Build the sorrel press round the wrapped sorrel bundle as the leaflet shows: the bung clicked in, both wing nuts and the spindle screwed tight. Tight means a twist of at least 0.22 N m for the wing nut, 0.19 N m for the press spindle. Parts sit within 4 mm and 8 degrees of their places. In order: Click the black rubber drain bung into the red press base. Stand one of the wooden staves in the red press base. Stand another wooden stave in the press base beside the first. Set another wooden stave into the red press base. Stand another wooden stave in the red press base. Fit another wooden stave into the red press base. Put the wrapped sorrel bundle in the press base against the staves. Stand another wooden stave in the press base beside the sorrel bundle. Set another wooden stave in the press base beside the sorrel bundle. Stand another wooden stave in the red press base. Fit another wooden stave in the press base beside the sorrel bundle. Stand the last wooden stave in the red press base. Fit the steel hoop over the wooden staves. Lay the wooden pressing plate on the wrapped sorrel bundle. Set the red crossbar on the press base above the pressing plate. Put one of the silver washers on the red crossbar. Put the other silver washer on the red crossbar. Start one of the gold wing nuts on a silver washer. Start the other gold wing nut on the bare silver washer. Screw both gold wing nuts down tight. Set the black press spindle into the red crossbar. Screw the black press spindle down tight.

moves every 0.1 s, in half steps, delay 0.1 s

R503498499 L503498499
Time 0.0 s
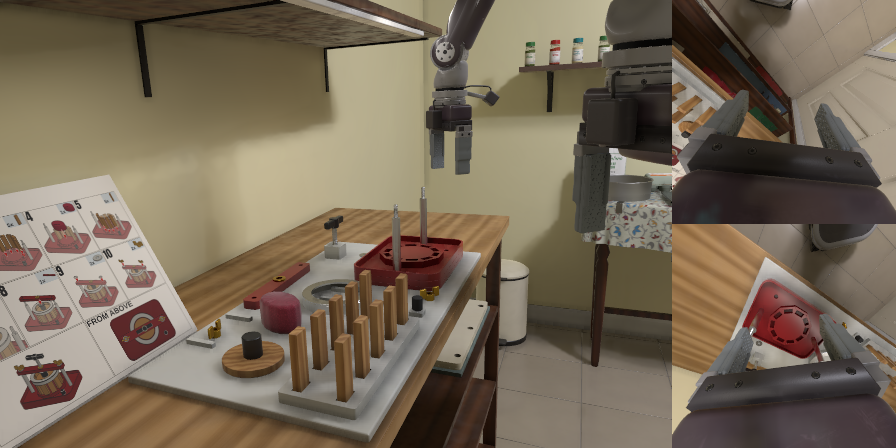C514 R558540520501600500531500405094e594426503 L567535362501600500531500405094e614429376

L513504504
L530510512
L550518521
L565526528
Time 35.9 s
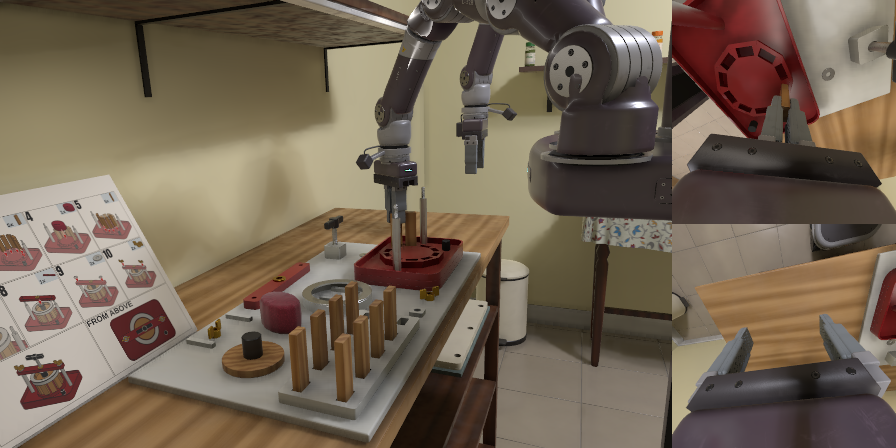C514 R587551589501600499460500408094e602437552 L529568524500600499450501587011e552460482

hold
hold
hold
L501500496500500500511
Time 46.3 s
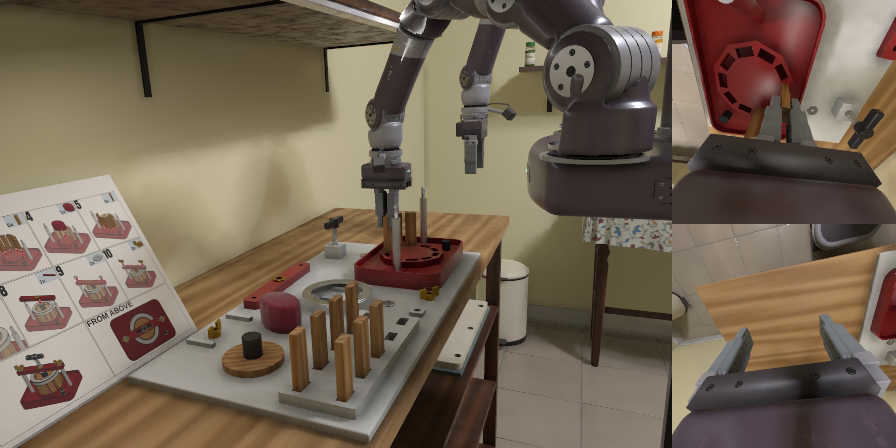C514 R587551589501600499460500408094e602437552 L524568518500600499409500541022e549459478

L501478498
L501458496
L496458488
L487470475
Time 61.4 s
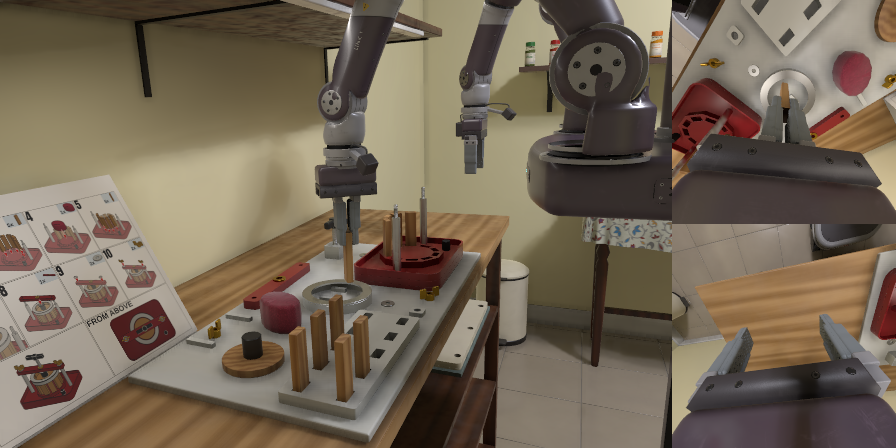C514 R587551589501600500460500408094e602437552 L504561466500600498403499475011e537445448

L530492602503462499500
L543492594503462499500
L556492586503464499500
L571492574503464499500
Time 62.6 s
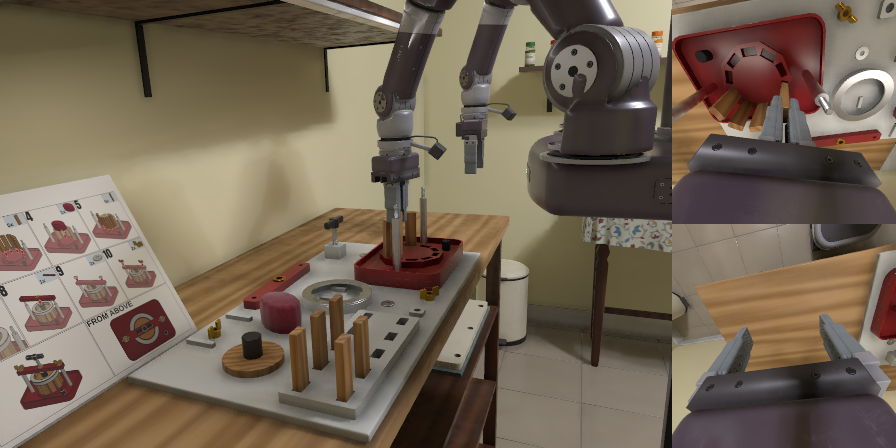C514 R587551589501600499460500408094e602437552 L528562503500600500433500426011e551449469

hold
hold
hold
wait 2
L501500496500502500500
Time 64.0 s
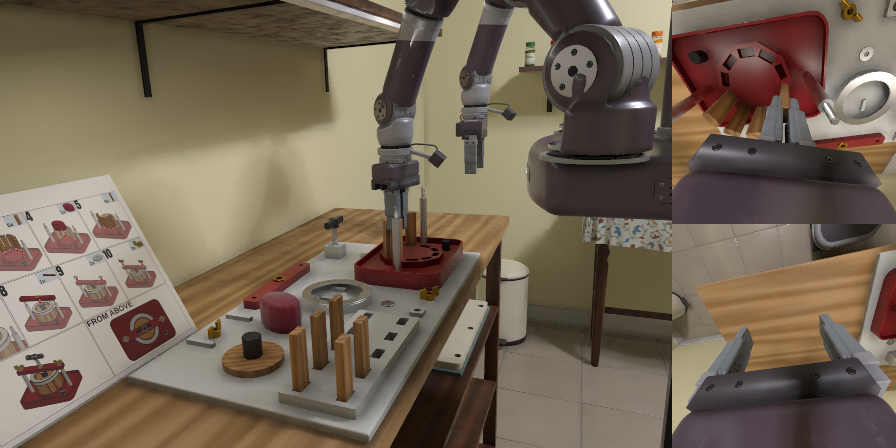C514 R587551589501600499460500408094e602437552 L528566503500600499433499426011e550451470

L501508496
L501508496
L501508496
L501510496
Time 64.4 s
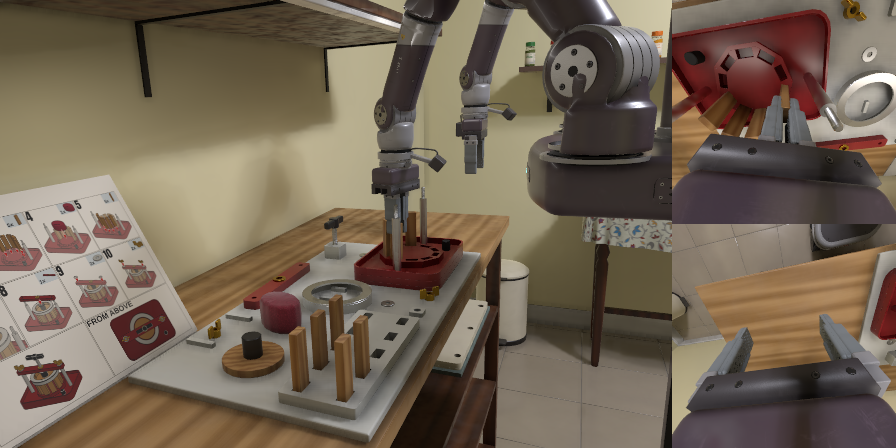C514 R587551589501600499460500408094e602437552 L528568503500600500433500426011e550452471

L501512496
L501498498
hold
hold
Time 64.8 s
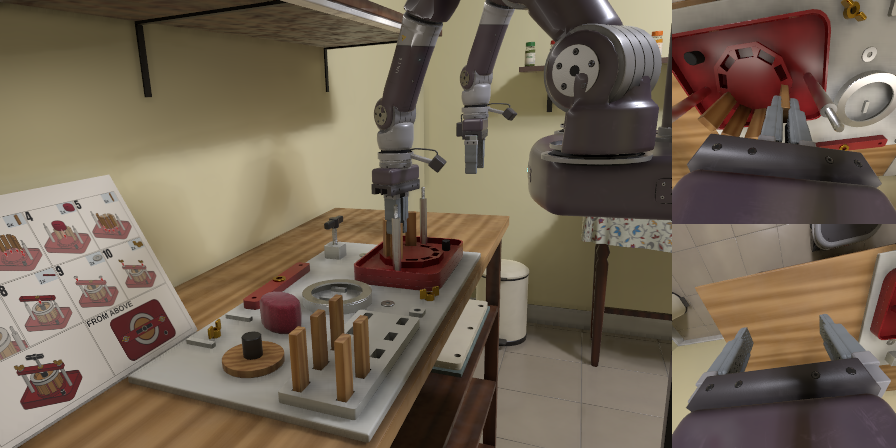C514 R587551589501600499460500408094e602437552 L528568503500600499433499426011e549453471

hold
hold
hold
L501500496500500500511
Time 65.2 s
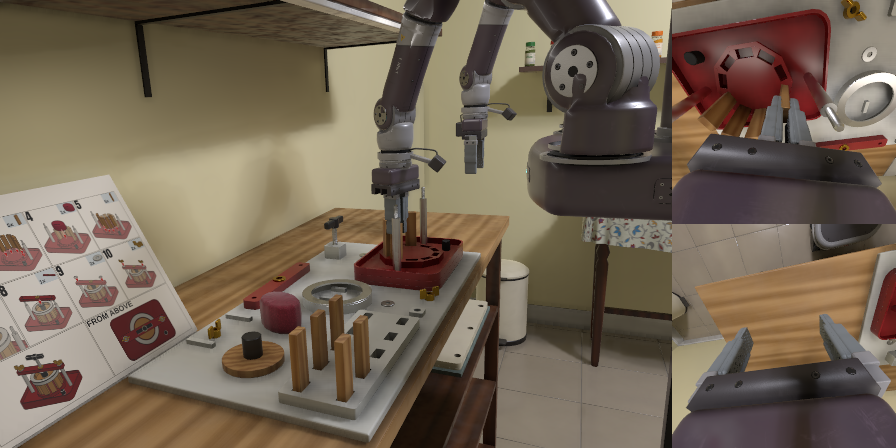C514 R587551589501600500460500408094e602437552 L528568503500600499433499426011e550453471

hold
hold
hold
L501492498
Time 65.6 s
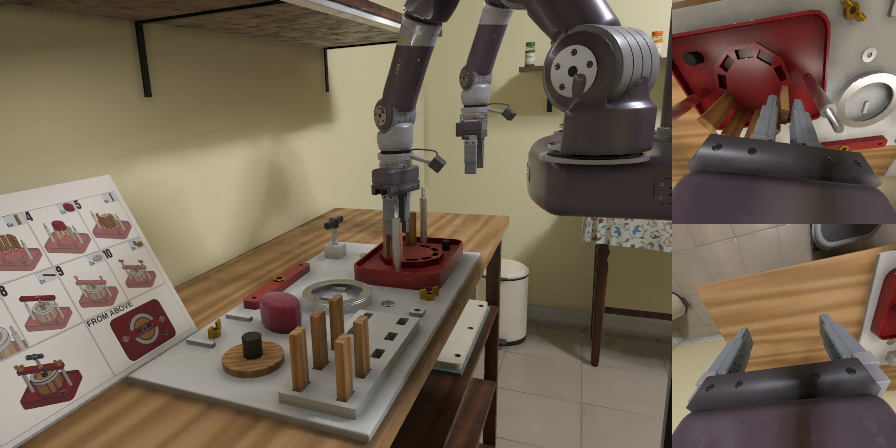C514 R587551589501600499460500408094e602437552 L528568503500600499433499426022e549453471

L501474498
L501460496
L494462492
L480472485500500500503
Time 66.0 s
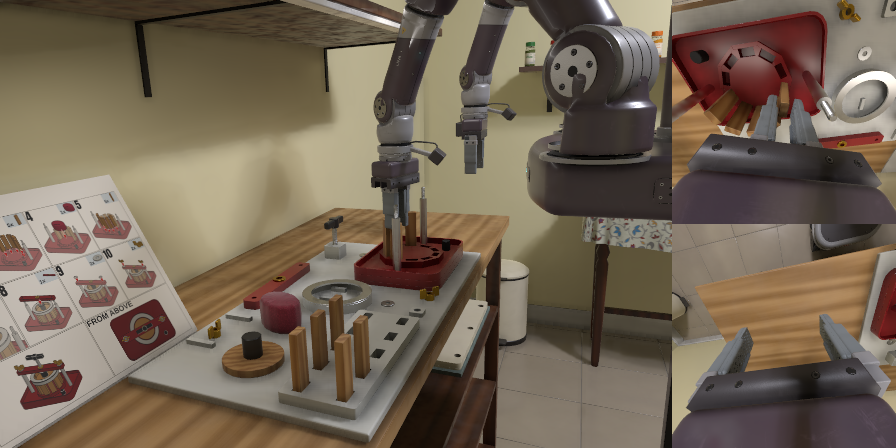C514 R587551589501600499460500408094e602437552 L528562503500600499433499426022e551448468

L459482472500502500500
L443490456500502500513
L433498442500502500500
L428506432500502500516
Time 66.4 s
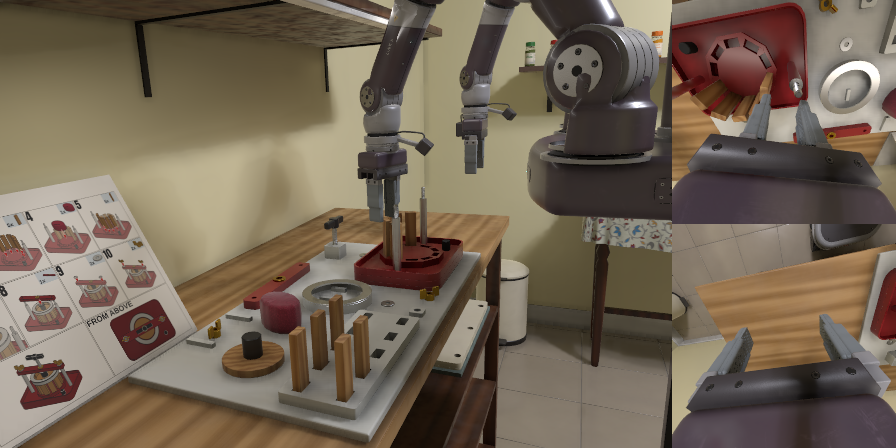C514 R587551589501600499460500408094e602437552 L520559497500600500432500427038e547447464

L427514428499504502500
L430520424499504502516
L435522424
L435524422499502502509
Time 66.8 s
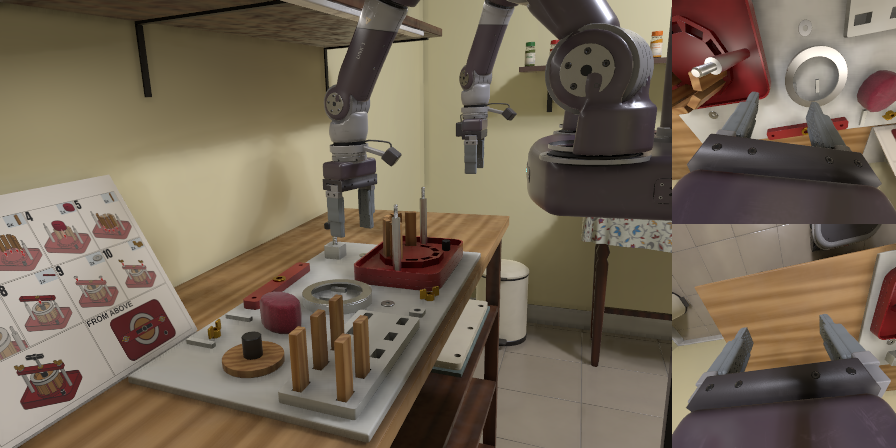C514 R587551589501600499460500408094e603437552 L502563481501600500430500429070e534450454

L436526420499504502500
L438526419
L441524417499502502500
L440524419499504504500
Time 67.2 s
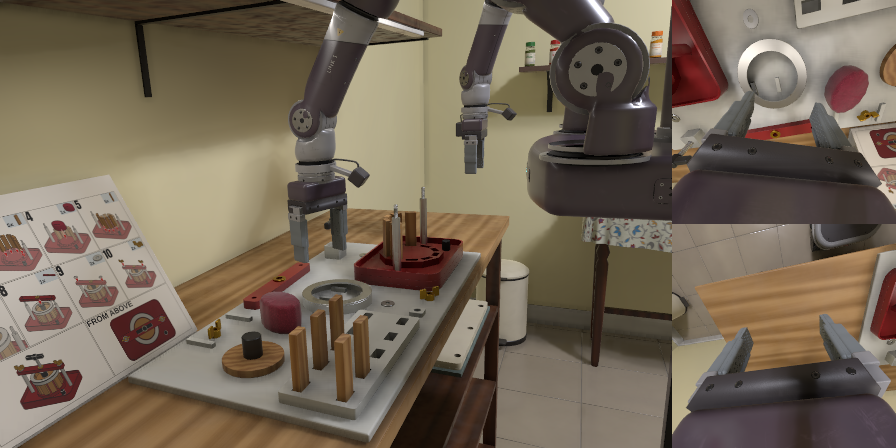C514 R587551589501600499460500408094e603437552 L490568466501600500429501430079e527455448

L445522423
L453520432497502501500
L466518449
L478514465
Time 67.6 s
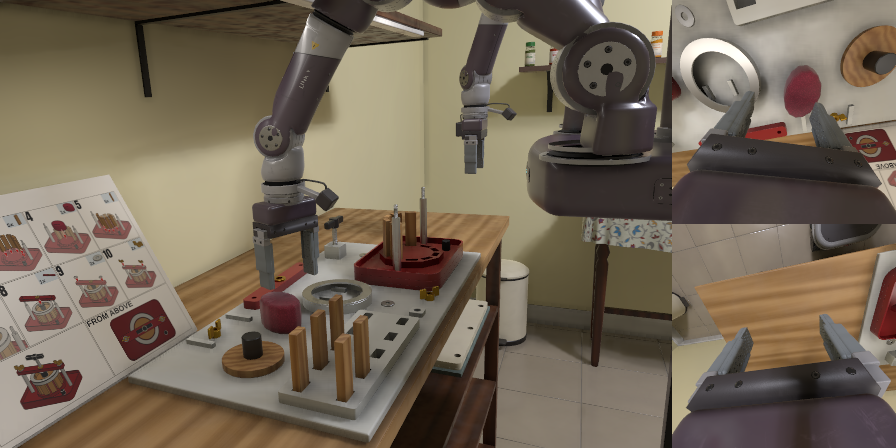C514 R587551589501600500460500408094e603437552 L478573450500600500427500432079e519461438

L491508482
L497502495
hold
hold
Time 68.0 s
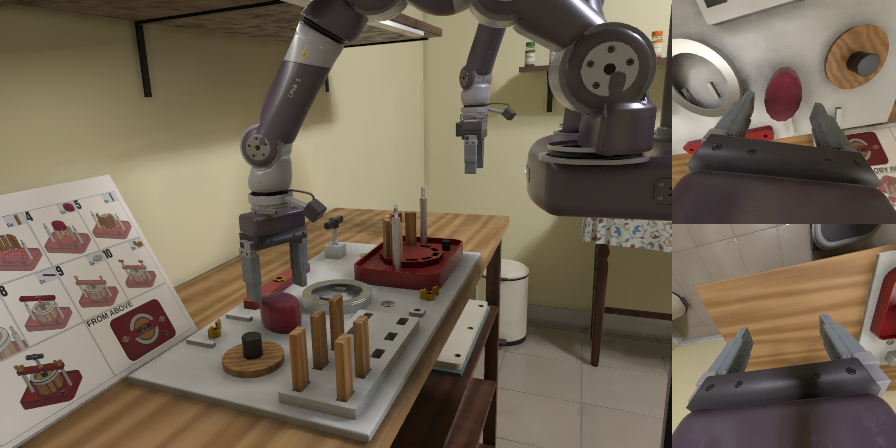C514 R587551589501600500460500408094e603437552 L475575446500600500427500432079e517463436

L501500498
hold
hold
L503502499500502500500
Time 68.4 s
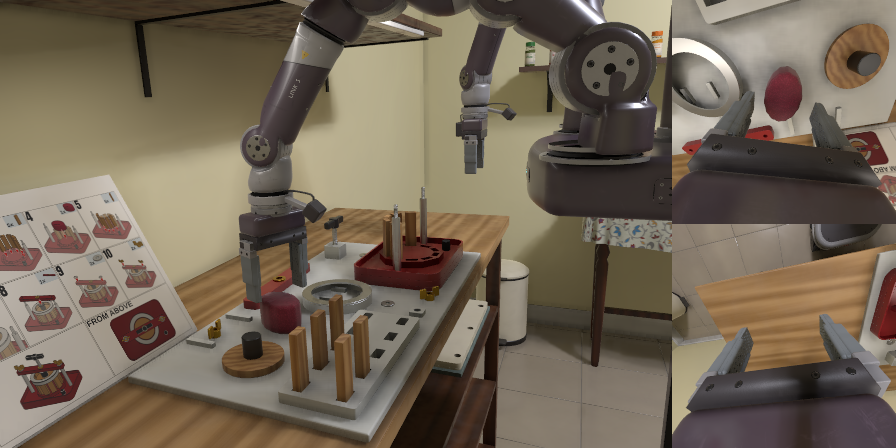C514 R587551589501600500460500408094e603437552 L475575446500600499427499432079e517463436

L504516499500504500500
L504530499500504500500
L503534499
L503530499
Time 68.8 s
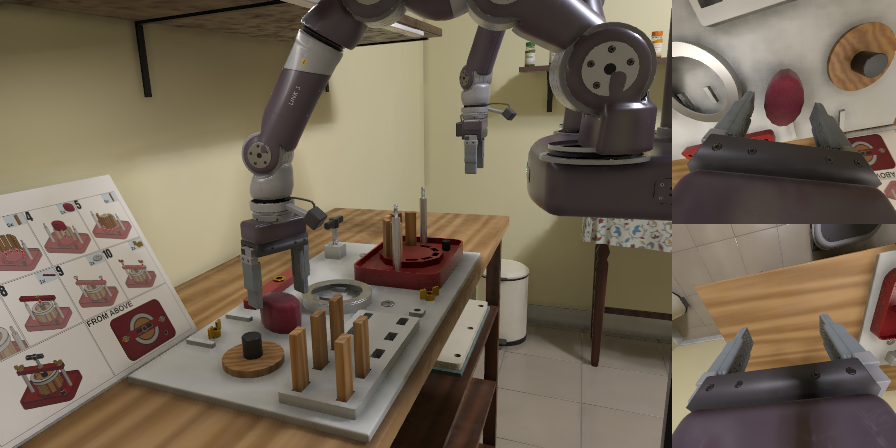C514 R587551589501600500460500408094e603437552 L475580446500600499425500433079e516468436

L501518498
L503508499
hold
hold
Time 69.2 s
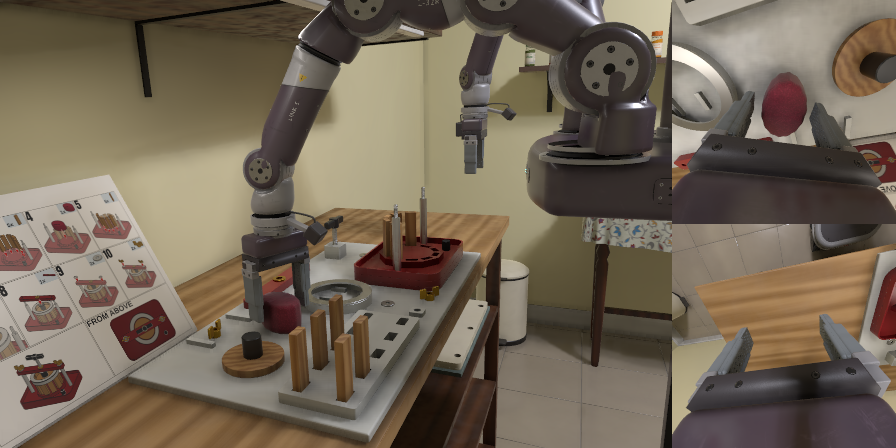C514 R587551589501600500460500408094e603437552 L475584446500600499425500433079e515470437

L501498498
L501498498500502500460
L501498498500502500460
L501498498502500501460
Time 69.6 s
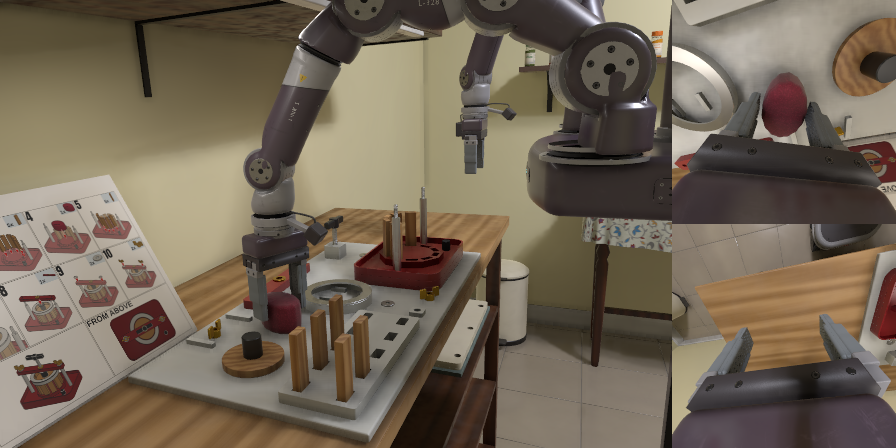C514 R587551589501600500460500408094e603437552 L475584446500600499425500434056e515470437

L501498498502500501490
L503488499500500500490
L503470499500500500490
L505458510500504500500
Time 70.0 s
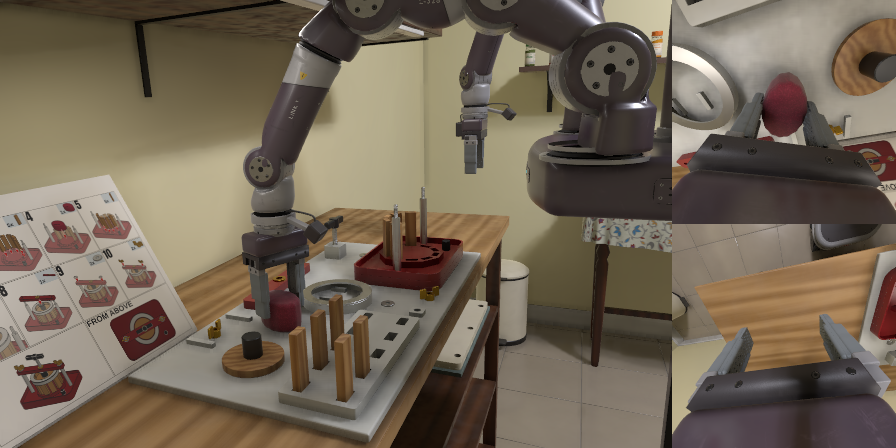C514 R587551589501600500460500408094e603437552 L475582446500600500425500434056e515469436

L515458526500510500500
L526462549500518500500
L536462571500526500500
L543462581500532500500
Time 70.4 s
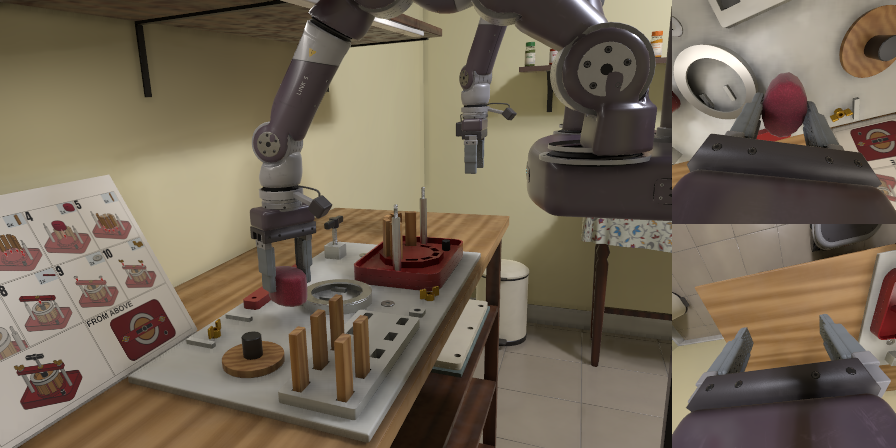C514 R587551588501600500460500408094e603437552 L479574454499600500419499442056e519462440

L548462585500534500500
L550464586501534498500
L552464586501534498500
L554462585501534498500
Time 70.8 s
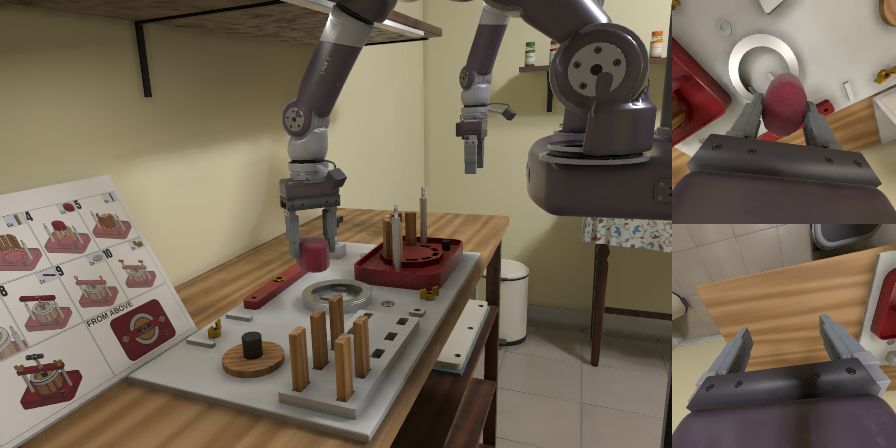C514 R587551589501600500460500408094e603437552 L489566473499600499407499464056e527455450

L555462581503534499500
L560462579503534499500
L563462578501534498500
L566466574501534498500
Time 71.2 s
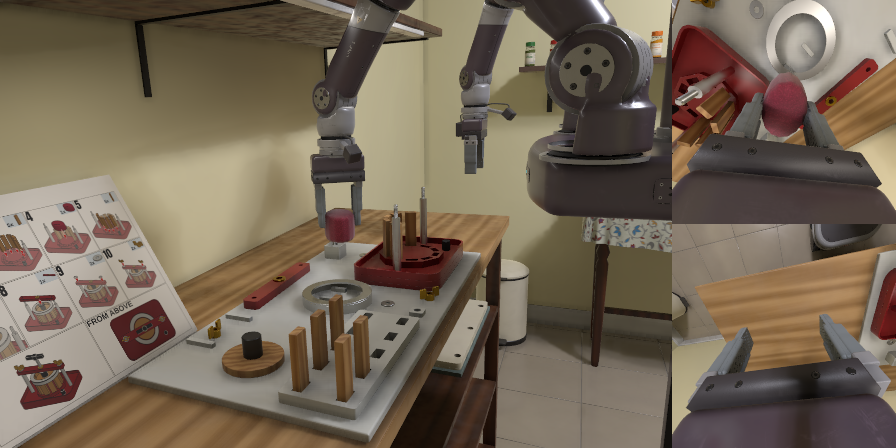C514 R587551589501600500460500408094e603437552 L501558491499600499401499489056e537450459

L571470572502534501500
L579478566500536500500
L586486560501536498500
L590496546501536498500
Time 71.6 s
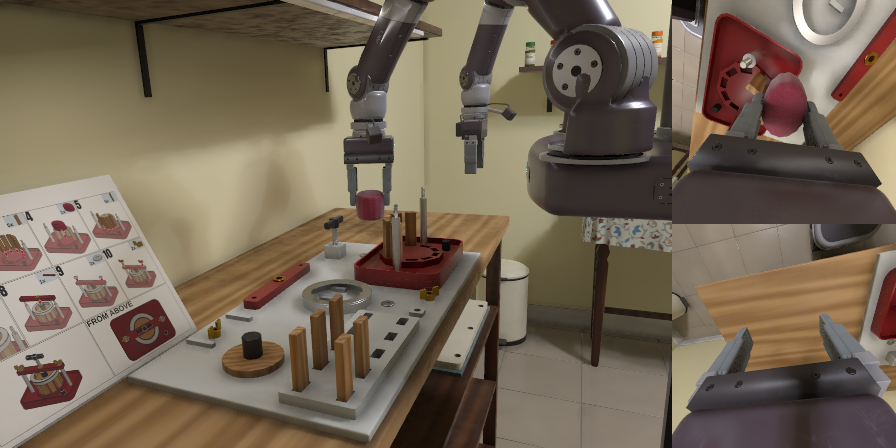C514 R587551589501600500460500408094e602437552 L517553506499600499401499516056e547447466

L591502530501534498500
L579516515501528498500
L559536507501520498500
L535556501503512499500
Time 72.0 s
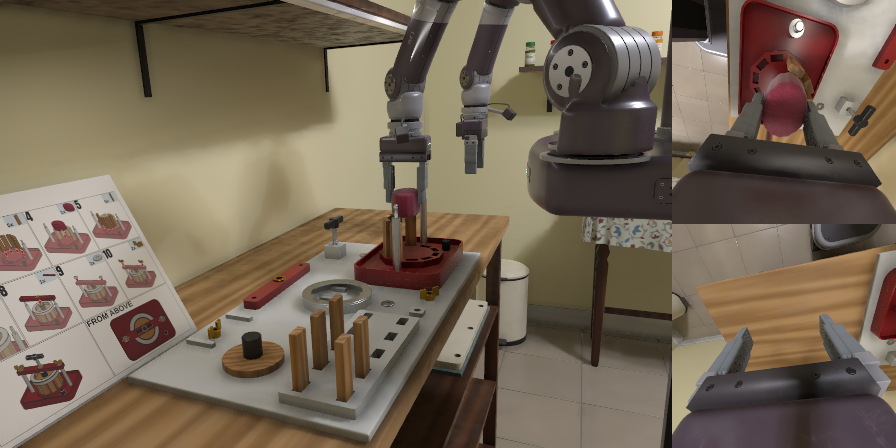C514 R587551589501600499460500408094e602437552 L535555512499600499407500537056e557446471

L514572496
L503570497
L501552498500500500500
L501528498
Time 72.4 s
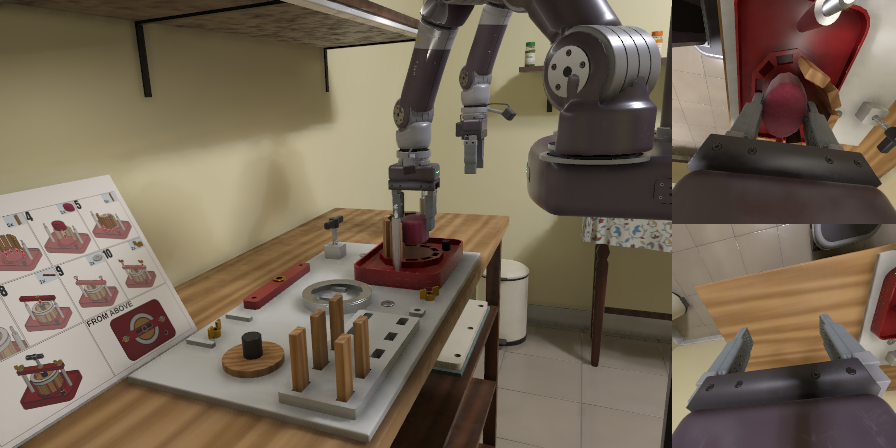C514 R587551589501600500460500408094e602437552 L538570512500600499409500541056e556454476

L501510496
L501502496
hold
hold
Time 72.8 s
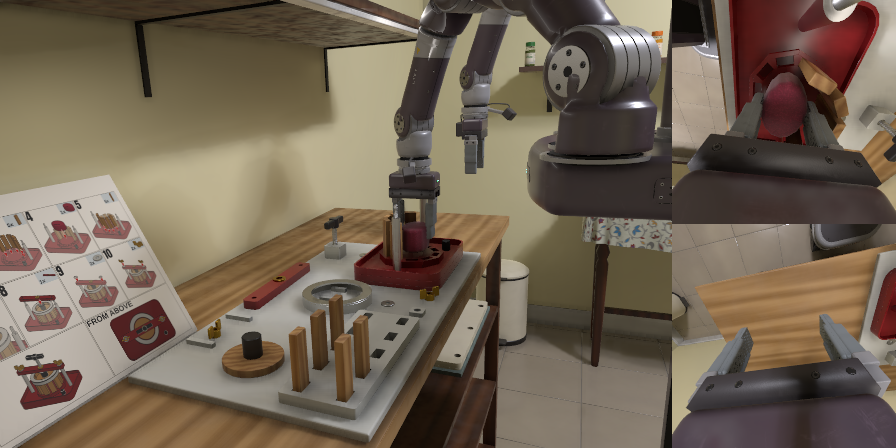C514 R587551589501600500460500408094e602437552 L538573512500600499409500541056e555457478

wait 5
L501496496
hold
hold
hold
L499498497
L494500498
L492502499
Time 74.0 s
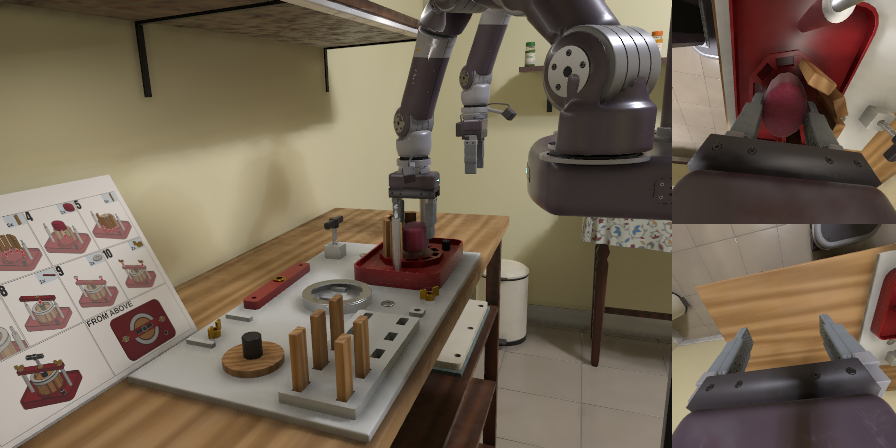C514 R587551589501600499460500408094e602437552 L538573512500600499409500541056e555458478

L492502499
L496504499
L499506497
L501506498
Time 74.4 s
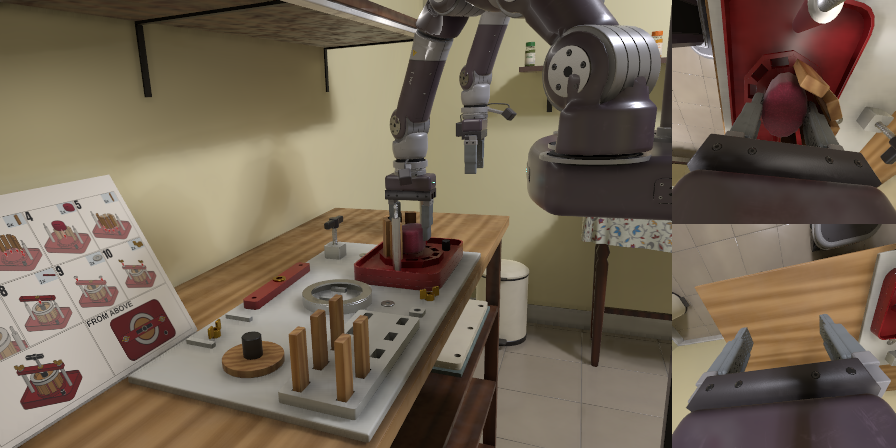C514 R587551589501600499460500408094e602437552 L536574512500600499409500541056e554459478

L501506498
L501506496
L501498496
hold
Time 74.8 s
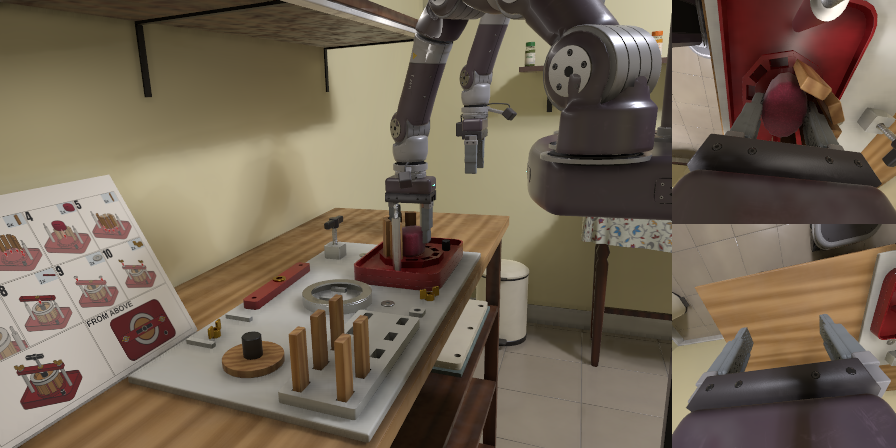C514 R587551589501600500460500408094e602437552 L536575512500600500409500541056e554460478

hold
hold
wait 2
L503496499
L502496501
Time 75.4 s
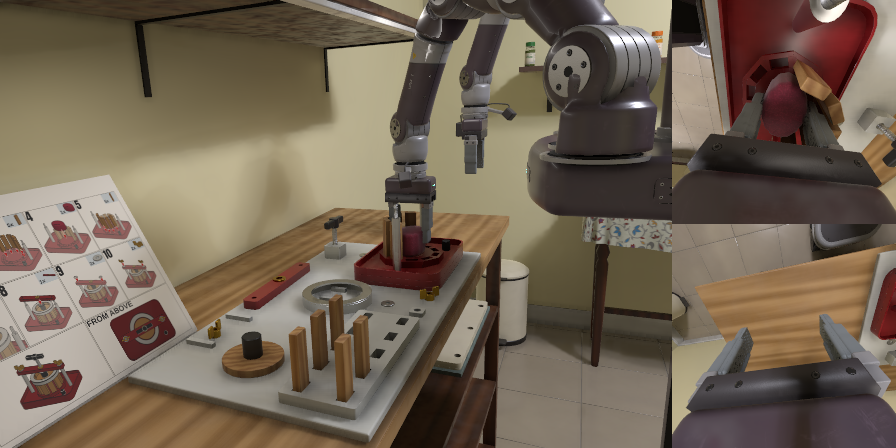C514 R587551589501600499460500408094e602437552 L536575512500600499409500541056e554459478

hold
hold
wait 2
L503498497500500500510
L503498497500500500507
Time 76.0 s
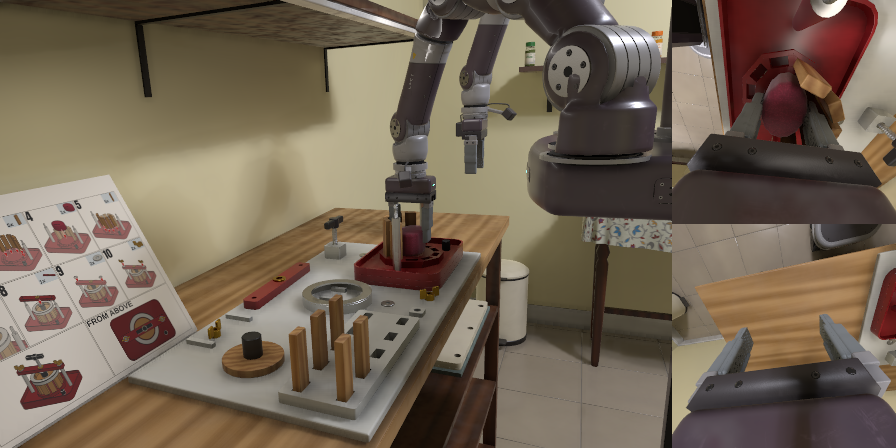C514 R587551589501600499460500408094e602437552 L536575513500600499409500541056e554459479

hold
hold
L501494498
L501474498
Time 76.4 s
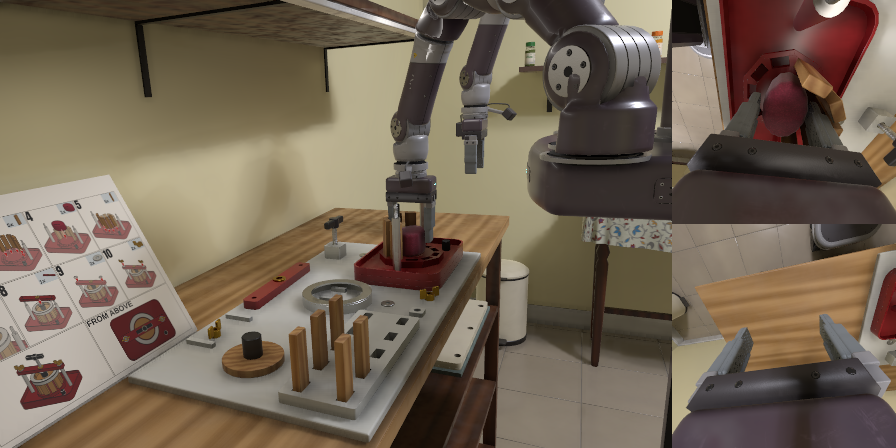C514 R587551589501600499460500408094e602437552 L537575513500600499409500541063e554459479

L501452496
L501442496
L501444492
L491454476
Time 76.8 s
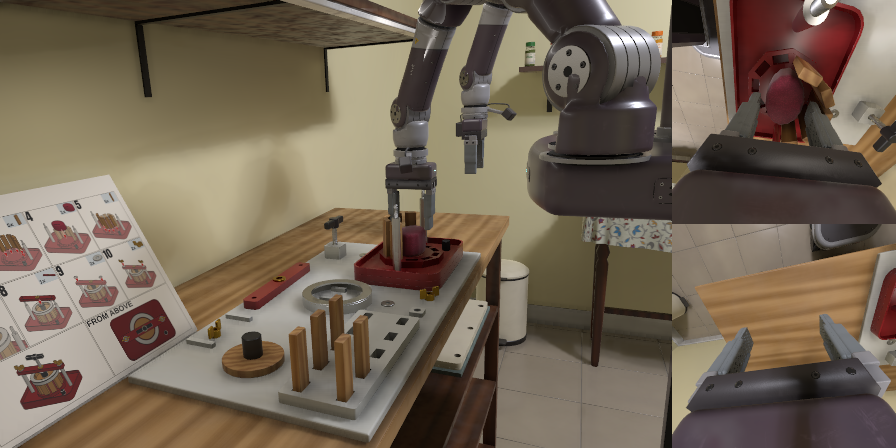C514 R587551589501600499460500408094e602437552 L537566513500600499409500541063e556453475

L483468455500500500497
L472482432
L465492413500500500495
L463498402
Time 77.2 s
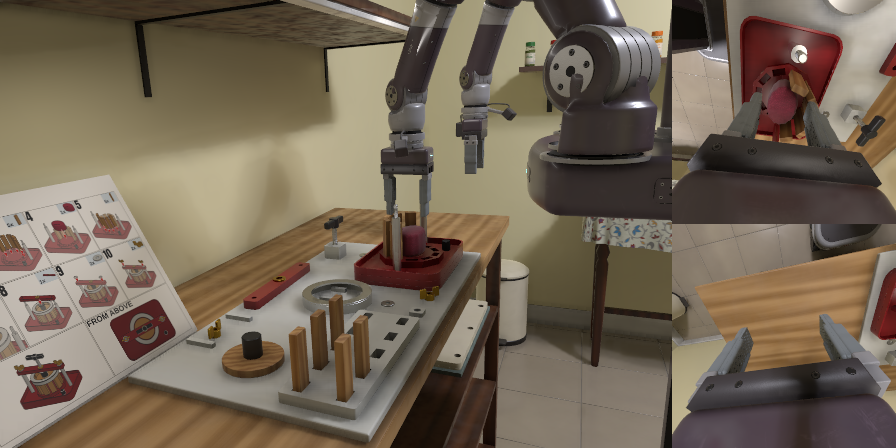C514 R587551589501600499460500408094e602437552 L533559504500600500409500541060e555446468

L462502399497500501493
L462504399
L461506401497500501493
L462506399
